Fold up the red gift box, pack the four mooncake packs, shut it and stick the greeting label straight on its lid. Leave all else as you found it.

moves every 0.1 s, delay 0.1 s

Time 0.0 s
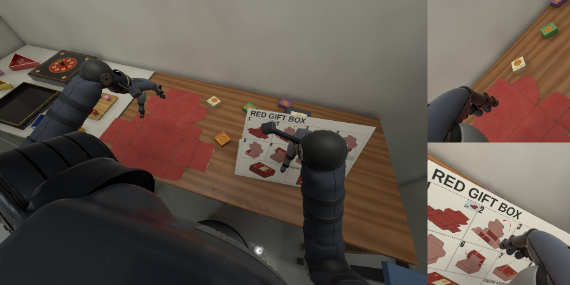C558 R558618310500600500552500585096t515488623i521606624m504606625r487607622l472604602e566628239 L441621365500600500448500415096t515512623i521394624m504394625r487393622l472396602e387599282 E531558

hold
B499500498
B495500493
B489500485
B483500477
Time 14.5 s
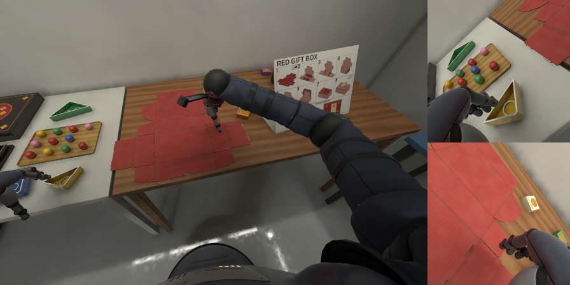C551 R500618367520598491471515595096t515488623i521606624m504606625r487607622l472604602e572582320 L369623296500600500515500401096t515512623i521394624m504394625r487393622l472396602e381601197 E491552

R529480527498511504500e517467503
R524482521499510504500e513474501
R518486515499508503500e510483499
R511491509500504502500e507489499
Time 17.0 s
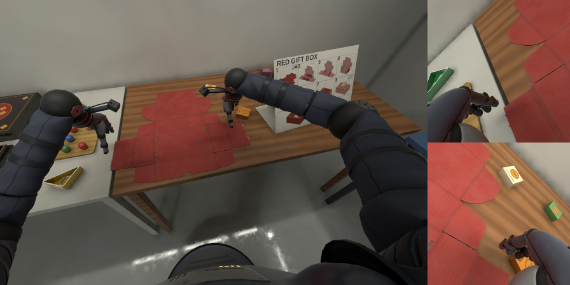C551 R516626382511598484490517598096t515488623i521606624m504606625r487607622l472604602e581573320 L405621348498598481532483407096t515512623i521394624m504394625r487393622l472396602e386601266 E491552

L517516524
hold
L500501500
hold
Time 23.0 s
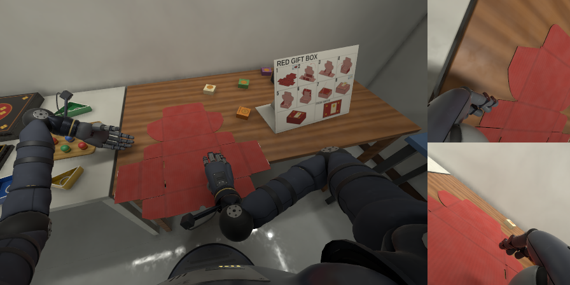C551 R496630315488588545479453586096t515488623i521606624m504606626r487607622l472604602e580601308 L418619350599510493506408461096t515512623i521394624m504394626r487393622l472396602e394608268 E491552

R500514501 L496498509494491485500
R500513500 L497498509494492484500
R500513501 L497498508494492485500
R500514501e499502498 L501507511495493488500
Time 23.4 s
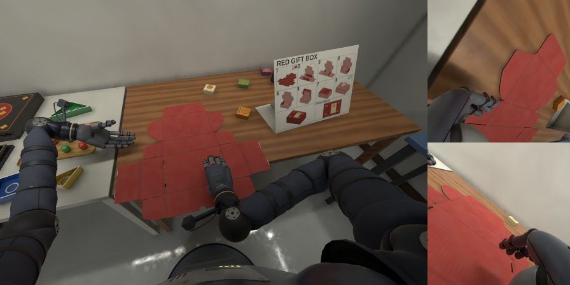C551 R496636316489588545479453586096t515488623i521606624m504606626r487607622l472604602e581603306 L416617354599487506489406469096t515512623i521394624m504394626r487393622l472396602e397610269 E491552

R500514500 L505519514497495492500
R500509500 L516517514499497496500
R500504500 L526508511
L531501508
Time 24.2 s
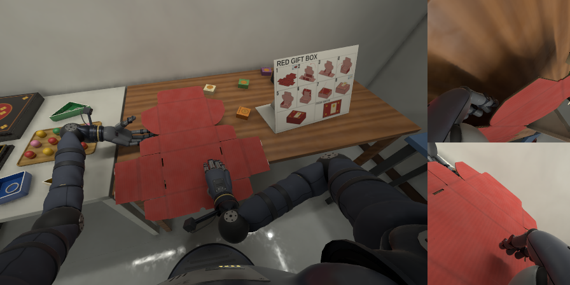C551 R496642316489589545479454586096t515488623i521606624m504606626r487607622l472604602e581604305 L430621364594471516476407473096t515512623i521394624m504394626r487393622l472396602e407615272 E491552

Rt501499500
hold
L499500500
L500500500
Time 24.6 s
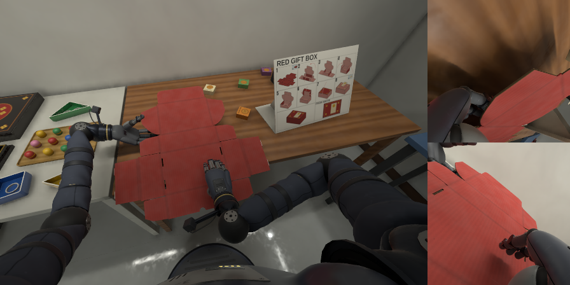C551 R496642316489589545479454586096t515488623i521606624m504606626r487607622l472604602e581604305 L438621365594471516476407473096t515512623i521394624m504394626r487393622l472396602e410616273 E491552

R499501501496500499500 L501500498504500501500
R498503501490501497500t500499500 L501499494508500501500
R497504501486501496500 L501500492511501501500
R496504501485500497500e498494505 L501500492511501501500
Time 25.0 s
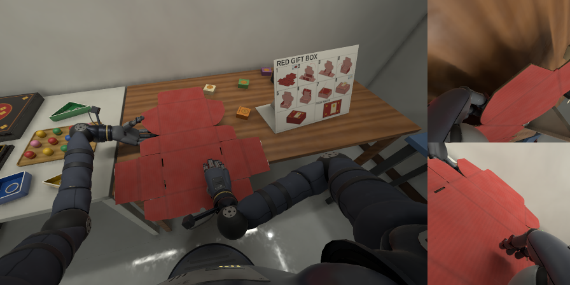C551 R496643316491592539479460589096t515488623i521606624m504606626r487607622l472604602e581604305 L438621364595471515477408468096t515512623i521394624m504394626r487393622l472396602e410617271 E491552

R496504501485500497500 L502499492511501502500
R497504500485500496500t500501500 L502499492511500502500
R497507500485500496500 L502500493512500501500
R496510501484500496500m502498501 L502500493512501501500
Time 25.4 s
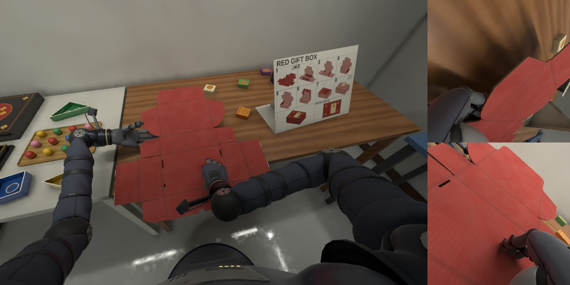C551 R494643316495598519478481596096t515487623i521606624m502608624r487607622l472604602e580602308 L438621361596472509479414453096t515512623i521393624m504394626r487393622l472396602e411621267 E491552

R497511501487499497500m504497502 L504498491513502501500i500503501m499500500
Rt502501501m504496503 L506495488516503500500m499501500
Rt503501501 L507495487518504499500
Rm505495503 L507496486518506498500i499504501m500502500
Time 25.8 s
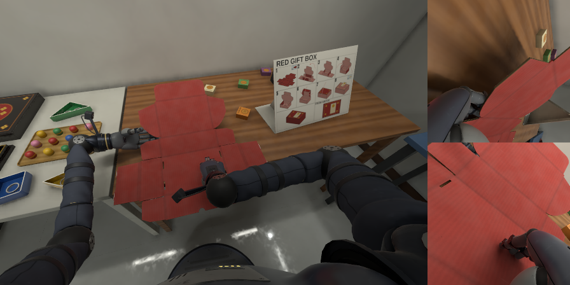C551 R494643316498600508478492597096t513487622i521606624m500609623r487607622l472604602e578601309 L439620356596473501480426436096t515512623i521392623m504392625r487393622l472396602e412624263 E491552

Rt503501500m506495503 L506497486518506499500i499504502
Rt504501500m506494504 L506498486518505500500i499505502m500503501
L507498485519504501500
Rt504502501m507494504 L507498484519503502500
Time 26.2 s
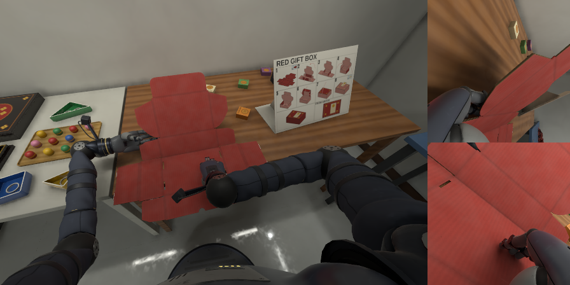C551 R494643316498600508478492597096t514487622i521606624m501608624r487607622l472604602e578601309 L442619349596474487475445420096t515512623i521392623m504392625r487393622l472396602e415626260 E491552

Rm507493504 L506499484518503503500i500505502
Rt504503501m508493503 L506500485518503503500m500502500
Rt504504501m508493503 L506501485519503503500
Rm509493503 L505503484519503504500
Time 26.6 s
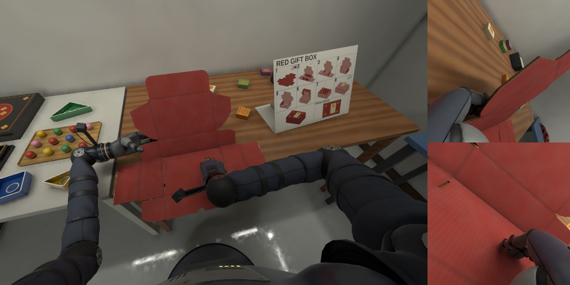C551 R494643316498600508479492597096t515487622i521606624m501608625r487607622l472604602e578601309 L444618343596482479474465410096t515512623i521395624m504394625r487393622l472396602e417629255 E491552

Rt504505501m509492503 L505505484518502504500
Rt504506501 L504507485518502504500i499503501
Rt503504501 L504509486518503504500
Rm507490502 L503510487517504504500i499502501
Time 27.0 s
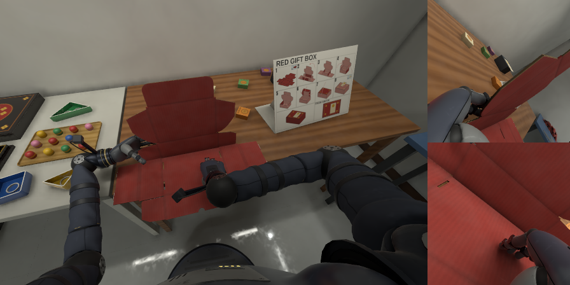C551 R494643316498600508479492597096t516489623i521606624m504609625r487607622l472604602e578601309 L446620335596497474474494404096t515512623i522395624m504394625r487393622l472396602e420632251 E491552

Rm507489502 L502511490517506504500
L500512493516508505500
Rm507489503 L499513495515509506500m499500500
Rt501504501m506489503 L499513496514510506500i499501500
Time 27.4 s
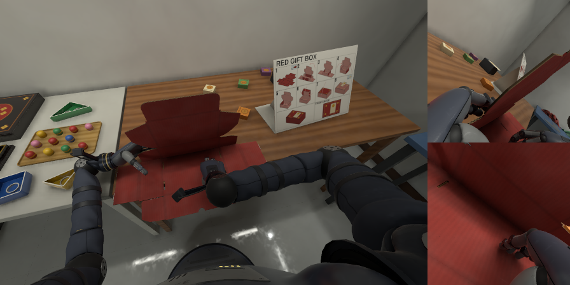C551 R494643317498600508479492597096t516488623i521606624m505608625r487607622l472604602e578601309 L447624330595509469468514407096t515512623i521396625m504395625r487393622l472396602e420632250 E491552

Rm506488503 L498512498514510507500
Rm505488503 L497511499514511508500i499500500m500499500
L497509500512511509500e484489513
Rm505487503 L497507501511511510500i499498499m501499500e480488511
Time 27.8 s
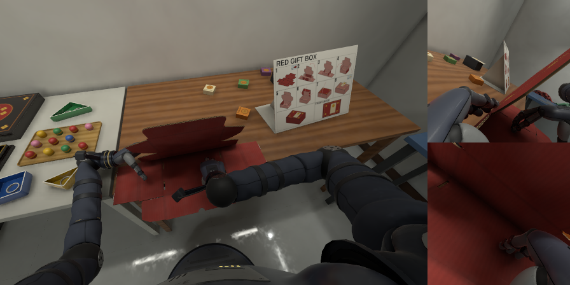C551 R494643317498600508479492597096t516489623i521606624m505608625r487607622l472604602e578601309 L446630328586528458450532419096t515512623i521397625m503394625r487393622l472396602e417629256 E491552

Rt501503500 L497506501510511511500i499500500e479486512
Rm504486503 L498504502510512511500e480485513
Rt501503500 L498503502509512511500e480484513
L498503502509511512500
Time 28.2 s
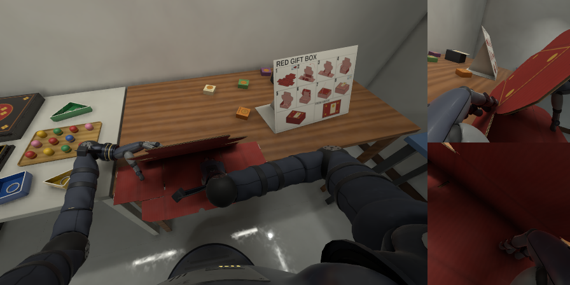C551 R494643317498600508479492597096t516489622i521606624m505608625r487607622l472604602e578601309 L445633327573548451433535435096t515512623i521394624m504393625r487393622l472396602e409623261 E491552

Rm504485503 L498501504510505511500e488492503
Rt500503501 L499499506511497509500e490498492
Rm503485503 L499498507512492508500
L498498507513491507500i500502501
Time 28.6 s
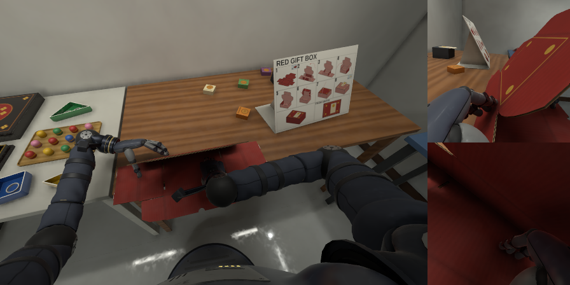C551 R494643316498600508479492597096t516489622i521606624m505608625r487607622l472604602e578601309 L444633328561564453423533445096t515512623i521393624m504393625r487393622l472396602e403619262 E491552

Rm503485503 L498499507513491507500
L498499507512490507500i500503501
L496501510507490505500
L492504512501490502500
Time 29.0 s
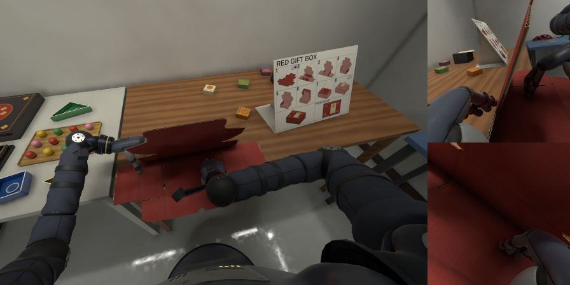C551 R494643317498600508479492597096t516489622i521606624m505607625r487607622l472604602e578601309 L443633332557579478428535441096t515512623i521393624m504393625r487393622l472396602e401622255 E491552

Rm503484503 L490505513497489500500
L490506511495488499500
L491505509495486499500i501502501
L492504507495484500500
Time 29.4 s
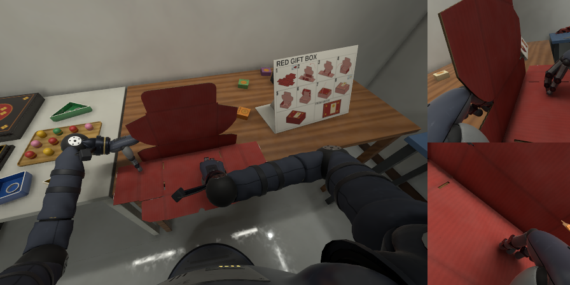C551 R494643317498600508478492597096t515489622i521606624m505607625r487607622l472604602e578601309 L440634337559579485438533429096t515512623i520395624m504393625r487393622l472396602e401622253 E491552

Rm503484503 L492503505495483500500i501500500
L492503504496483500500
L492503504496483500500i500499499
Rm503483503 L491503504496484500500i500498499
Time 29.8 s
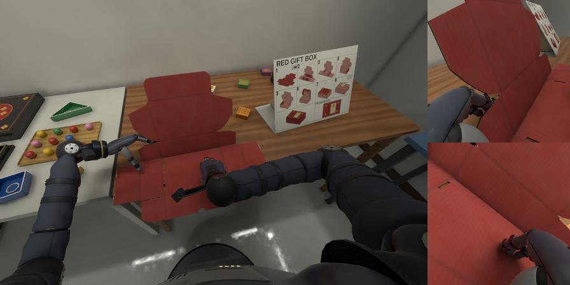C551 R494643317498600508478492597096t515489622i521606624m504607625r487607622l472604602e578601309 L437635340562579495458528414096t515512623i521397625m504393625r487393622l472396602e401624247 E491552

L476503502497489500500i500496499
L458502499i500495498
Rm502483503 L448500495
Rt500503500 L448498492i500497499
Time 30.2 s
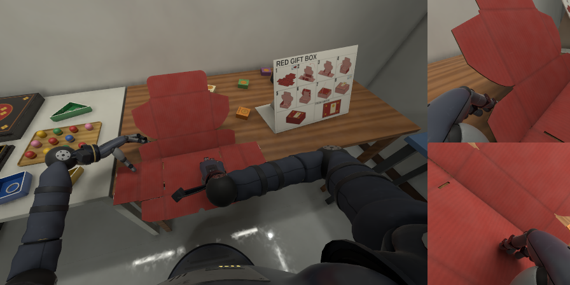C551 R493643317498600508478492597096t516489622i521606624m504607625r487607622l472604602e578601309 L426636340562579501472524407096t515512623i521397625m504393625r487393622l472396602e398624242 E491552

R500513497 L465498493
Rm503482503 L486499498
Rt500503501
hold
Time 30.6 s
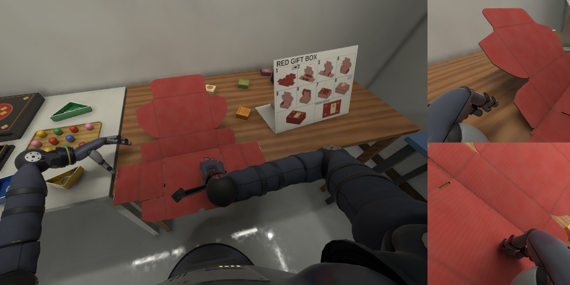C551 R494643317498600508478492597096t515489622i521606624m504607625r487607622l472604602e579601309 L412635337562578502472524407096t515512623i521394624m504393625r487393622l472396602e393620241 E491552

hold
hold
L500502501
L500503502
Rm503482503
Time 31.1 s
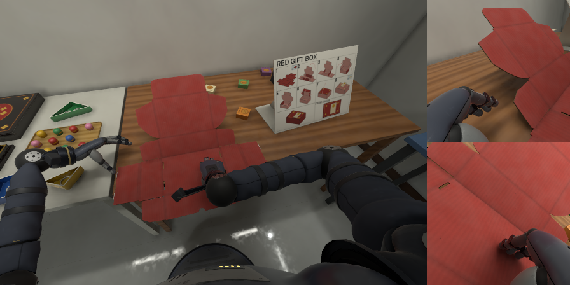C551 R493643317498600508478492597096t515489622i521606624m504607625r487607622l472604602e578601309 L412635337562579501472524407096t515512623i521394624m504393625r487393622l472396602e393620241 E491552

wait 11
Rm503481503
hold
Rt500503500
hold
hold
hold
Rt501503501
hold
hold
hold
hold
L500498504494498494500
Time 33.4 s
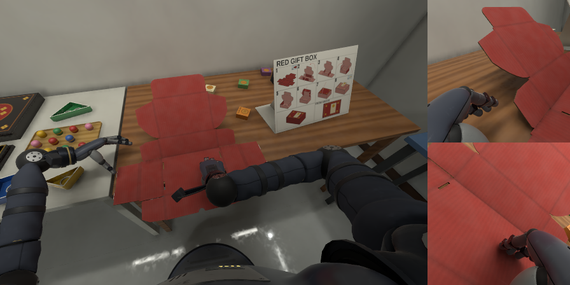C551 R493643317498600508478492597096t515489622i521606624m504606625r487607622l472604602e578601309 L412636337562579501472524407096t515512623i521394624m504393625r487393622l472396602e393620241 E491552

L500496506488497489500
L501496507486496488500
L501496507485496488500
L501495507485496487500
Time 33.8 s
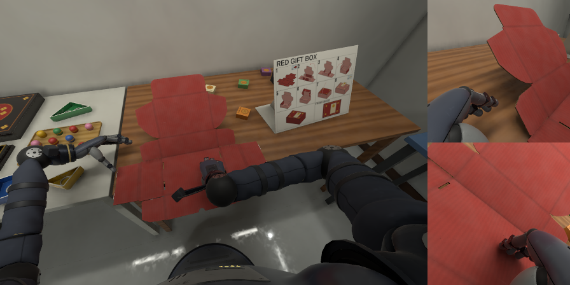C551 R493643317498600508478492597096t515489622i521606624m504606625r487607622l472604602e578601309 L413634339571570494478514403096t515512623i521394624m504393625r487393622l472396602e393619245 E491552

L501496506486497487500
L501496506486497488500
L501496506485496488500
L501496506485496488500
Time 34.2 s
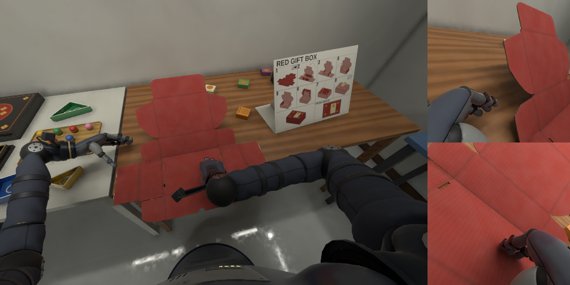C551 R493643317498600508478492597096t515489622i521606624m504607625r487607622l472604602e578601309 L414631341583553484484496401096t515512623i521394624m504393625r487393622l472396602e393617250 E491552

Rm504481502 L501497506486496488500
L501496506486496488500
L501497505485496488500
L501496505485497487500
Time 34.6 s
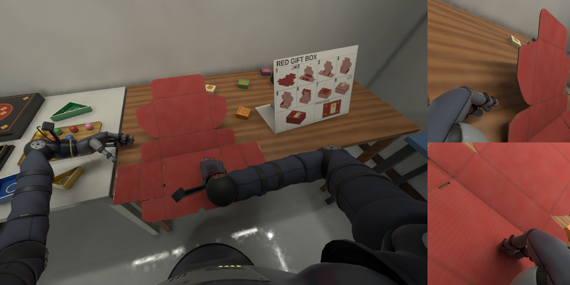C551 R493643317498600508478492597096t516489622i521606624m504606625r487607622l472604602e578601309 L415628342592533480487477403096t515512623i521394624m504393625r487393622l472396602e393616254 E491552

L502496505486497487500
L502497505486496488500
Rt500503501 L502497505486496488500
Rm503482503 L501496505485496488500
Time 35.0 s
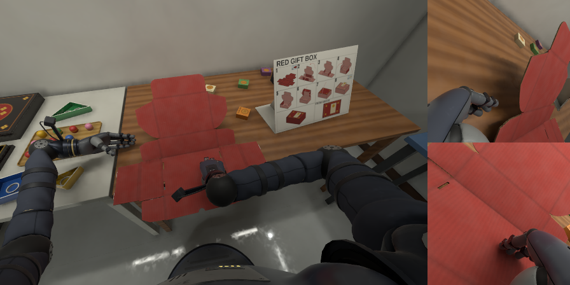C551 R494643317498600508478492597096t516489622i521606624m505606625r487607622l472604602e578601309 L416625344598510481486459410096t515512623i521394624m504393625r487393622l472396602e395616257 E491552

L502496505485496488500
L502497505486496487500
L503497504486497487500
L503497504485497488500
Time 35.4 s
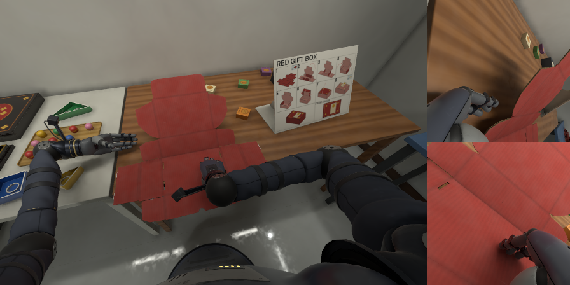C551 R494643317498600508478492597096t516489622i521606624m504606625r487607622l472604602e578601309 L417622346599491486483445418096t515512623i521394624m504393625r487393622l472396602e396616259 E491552

Rt500504500m502482502 L506497505486496489500
L523500508492497493500
Rt499503500 L542502512497499497500
L552504514
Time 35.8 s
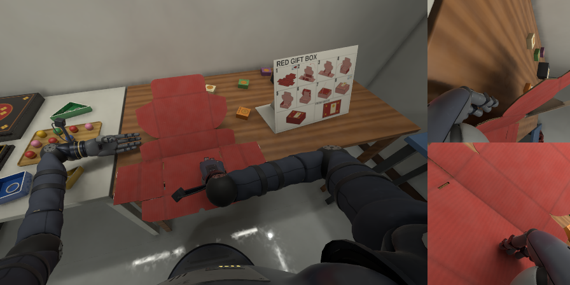C551 R494643317498600508478492597096t515490622i521606624m504607625r487607622l472604602e579601309 L422620348596472495476433430096t515512623i521394624m504393625r487393622l472396602e399619258 E491552

L550504512501501500500
Rt500503501 L531499501508502500500
Rm503482503 L512495490514503500500
L503496485517503501500
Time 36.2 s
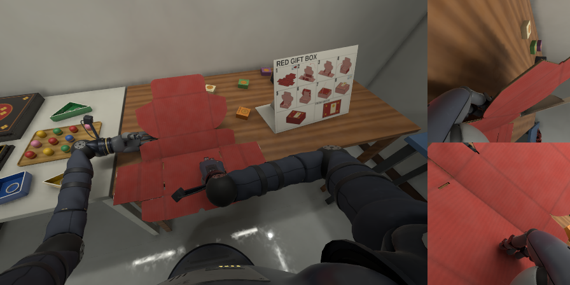C551 R493643317498600508478492597096t515489622i521606624m504606625r487607622l472604602e578601309 L441620351595471492475436427096t515512623i521394624m504393625r487393622l472396602e408624259 E491552

L503497485518503502500
L504499486518502503500
L504499486518502503500
L504500486518502503500i500501500
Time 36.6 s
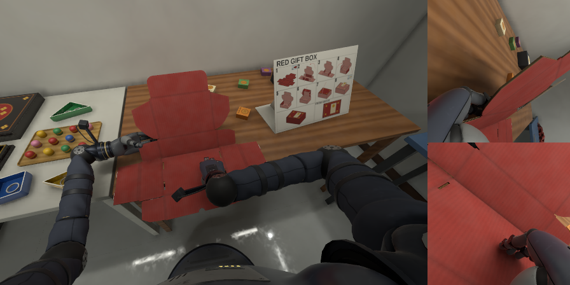C551 R493643317498600508478492597096t515489622i521606624m504606625r487607622l472604602e578601309 L443619344596478481473457414096t515512623i521394624m504393625r487393622l472396602e410626255 E491552

L505501486518502503500
L505503485517501504500
L504504485517501504500
L504505486518502504500i500497499
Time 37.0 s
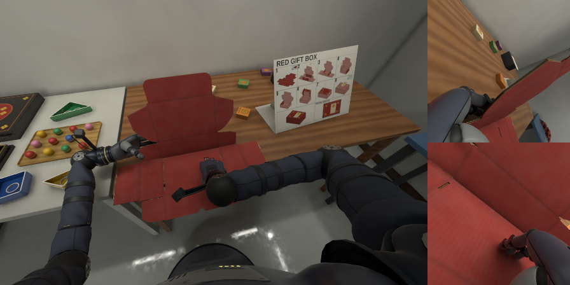C551 R493643317498600508478492597096t515489622i521606624m504606625r487607622l472604602e578601309 L445619337596489475473480406096t515512623i521397625m504393625r487393622l472396602e412629250 E491552

L503507487518502504500i500496499
L502509489517503504500i500496498
L502510490516504504500i500497499
L501512491516506504500
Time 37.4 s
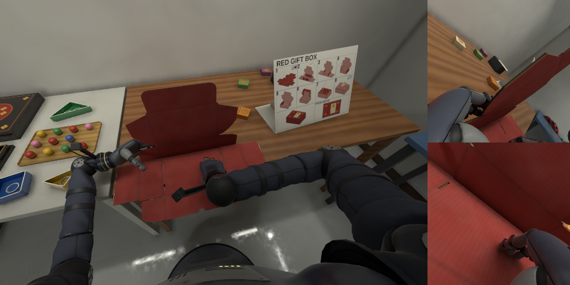C551 R493643317498600508478492597096t515490622i521606624m504606625r487607622l472604602e578601309 L446622331596503471471504404096t515512623i521393624m504393625r487393622l472396602e415631247 E491552

L500513493515508505500i499500500
L500512496514510506500i499502501m499502501
L499511497514510507500m499503501
L498510498514510507500i500502501
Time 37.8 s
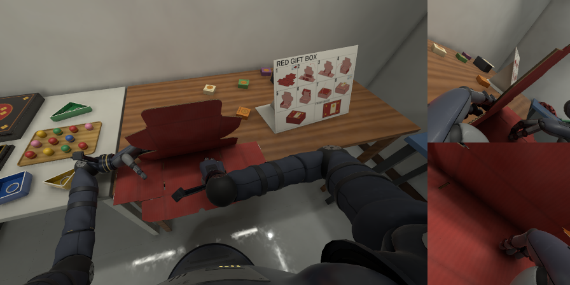C551 R493643317498600508478492597096t515490622i521606624m504606625r487607622l472604602e578601309 L447628327591517463460523411096t515512623i521392623m505392625r487393622l472396602e414630249 E491552

L498510499513510508500i500503501
L498508500511511509500m499503500
L498506501510511510500i499503501m499503500
L498504502510511510500m499503500
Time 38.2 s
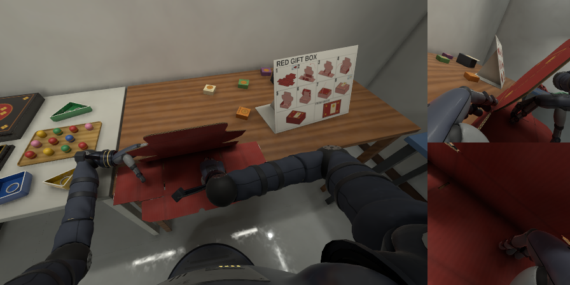C551 R493643317498600508478492597096t515490622i521606624m504606625r487607622l472604602e578601309 L446632326584533456446534422096t515512623i521393624m504393625r487393622l472396602e412627256 E491552

L498503502509511511500e488488515
L498503502509512512500e484485513
L498503501509511511500i500502501e482485511
L499503501509509510500m500502501e484487507
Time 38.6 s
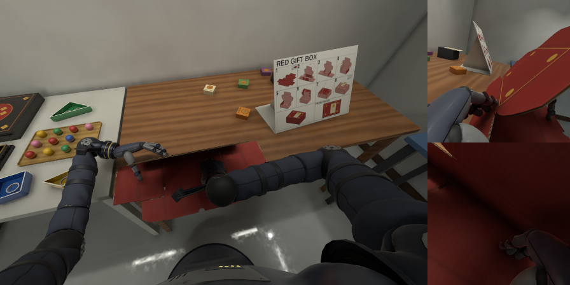C551 R493643317498600508478492597096t515490622i521606624m504606625r487607622l472604602e578601309 L444634326567554449427534441096t515512623i521394624m504394625r487393622l472396602e407622262 E491552

L499503500509507510500i500503501
L499503500509506510500
L500504500508506509500
L500503500505504506500
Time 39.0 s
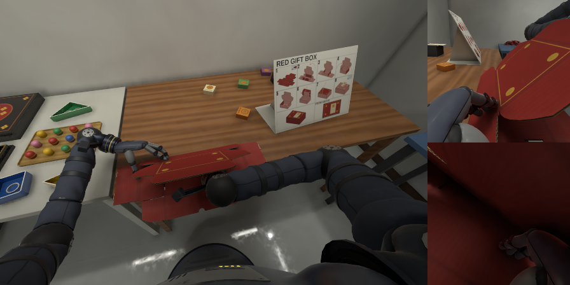C551 R493643317498600508478492597096t515490622i521606624m504606625r487607622l472604602e578601309 L444635326553568450417530453096t515512623i521395624m504394625r487393622l472396602e402617264 E491552

Li499501500
hold
hold
hold
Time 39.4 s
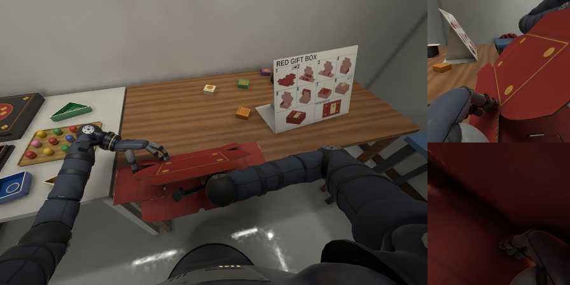C551 R493643317498600508478492597096t515490622i521606624m504606625r487607622l472604602e578601309 L443635326547575454414529458096t515512623i521395624m504393625r487393622l472396602e401617264 E491552

hold
hold
Li499500500
Li500499500
hold
Rt501502500
Lm499504500
Rm504482503 Li500502501
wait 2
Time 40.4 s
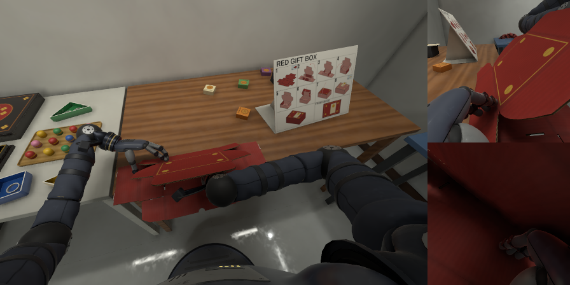C551 R493643317498600508478492597096t515490622i521606624m504607625r487607622l472604602e578601309 L443635326547575453414528458096t515512623i521393624m504393625r487393622l472396602e401617264 E491552

Rm503482503 Lm500505502
hold
Rt500502501
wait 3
Li500502501
hold
Lm499505501
hold
L500503500495498498500
L500502501490495493500
